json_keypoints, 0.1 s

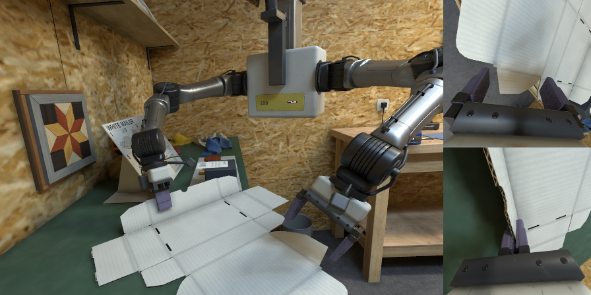R 665 -121 51, 8 25 -96, 42 87 26, 3. L 640 267 66, 23 -48 -85, -26 -87 42, 94. Base. Camera 1082 357 343, -81 -54 -22, -54 84 -6
{"right": {"points": [656.0, -150.9, 167.0, 660.4, -130.5, 48.3, 669.8, -110.9, 54.2]}, "left": {"points": [612.3, 324.0, 168.1, 625.3, 217.2, 90.2, 655.3, 316.4, 42.6]}, "base": [0.0, 0.0, 0.000]}

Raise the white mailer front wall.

{"right": {"points": [666.3, -154.4, 177.6, 663.5, -130.0, 59.7, 672.1, -112.7, 64.8]}, "left": {"points": [606.3, 327.0, 150.1, 620.3, 220.3, 72.2, 649.4, 319.8, 24.6]}}
